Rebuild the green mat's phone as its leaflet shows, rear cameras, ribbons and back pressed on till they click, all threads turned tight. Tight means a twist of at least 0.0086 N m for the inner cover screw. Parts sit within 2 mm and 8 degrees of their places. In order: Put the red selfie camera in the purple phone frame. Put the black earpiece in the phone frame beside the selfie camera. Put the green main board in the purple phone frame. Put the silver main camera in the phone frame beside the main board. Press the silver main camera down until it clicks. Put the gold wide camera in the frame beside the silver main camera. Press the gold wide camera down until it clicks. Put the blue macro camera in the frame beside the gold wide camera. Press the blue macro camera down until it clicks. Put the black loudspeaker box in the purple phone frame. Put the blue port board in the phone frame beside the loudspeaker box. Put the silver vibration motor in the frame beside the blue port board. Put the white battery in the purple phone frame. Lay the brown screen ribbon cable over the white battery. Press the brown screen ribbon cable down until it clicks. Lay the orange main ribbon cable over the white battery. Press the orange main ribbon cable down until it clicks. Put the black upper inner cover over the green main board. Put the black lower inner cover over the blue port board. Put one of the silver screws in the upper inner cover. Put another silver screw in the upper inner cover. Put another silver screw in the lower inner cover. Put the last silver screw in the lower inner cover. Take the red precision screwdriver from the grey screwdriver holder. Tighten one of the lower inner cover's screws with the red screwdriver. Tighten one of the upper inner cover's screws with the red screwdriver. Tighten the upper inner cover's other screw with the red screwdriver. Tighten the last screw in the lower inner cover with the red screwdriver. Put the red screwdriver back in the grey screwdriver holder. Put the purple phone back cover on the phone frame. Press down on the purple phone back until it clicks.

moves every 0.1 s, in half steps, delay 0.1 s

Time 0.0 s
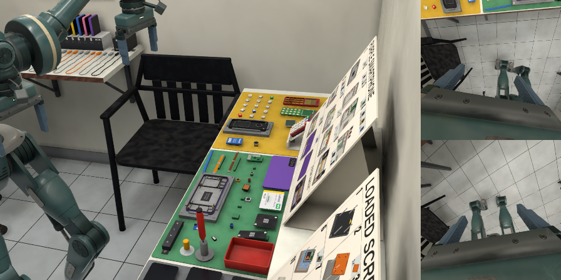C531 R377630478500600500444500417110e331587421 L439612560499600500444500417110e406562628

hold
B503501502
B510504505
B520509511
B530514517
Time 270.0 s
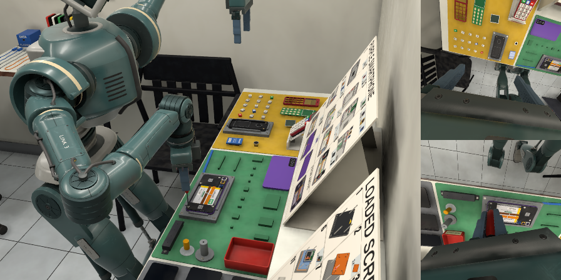C531 R470668477501600500504500600014e433621412 L514612592499600500471500404110e462562646

R500504500500614500500
R500504500500616500500
R500504500501614502500
R500504500501616502500
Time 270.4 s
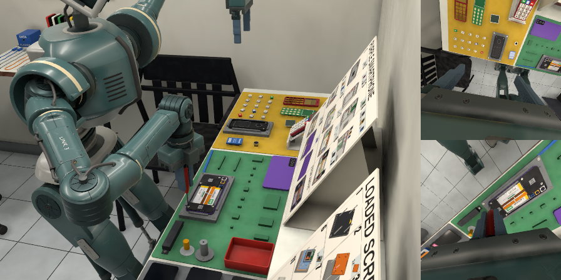C531 R470668477501600500576499565014e433623413 L514612592499600500471500404110e462562646

R500504500501612502500
R500504500500606500500
R500504500500568500500
hold
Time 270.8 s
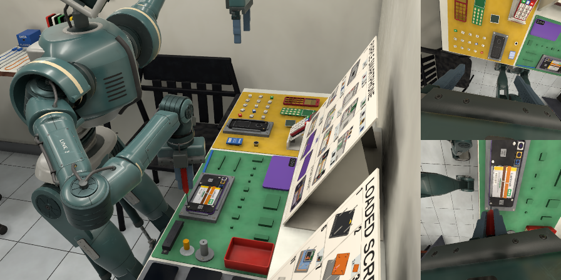C531 R470668477501600500599499490014e432626413 L514612592499600500471500404110e462562646

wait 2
R500502500
R500498500
R500494500500494500500e502492499
R500492500500454500500e503486498
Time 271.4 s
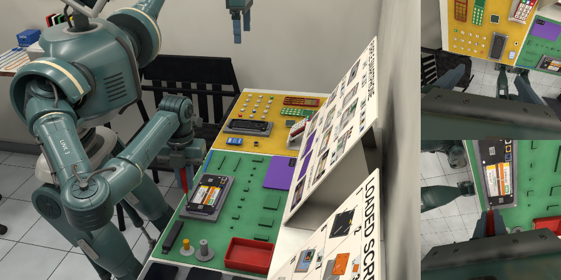C531 R470668477501600500598499478014e432626413 L514612592499600500471500404110e462563646

R500496500500412500500e504484500
R500500500500390500500
R502500499500388500500
R502500499499388498500
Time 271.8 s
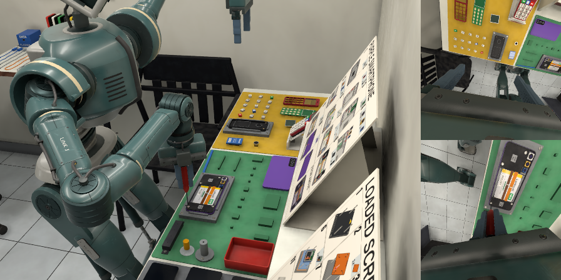C531 R470667477500600501595500531014e433623413 L514612592499600500471500404110e462562646

R500500500499388498500
R498500501499384498500
R500500500500386500500
R500500500500386500500
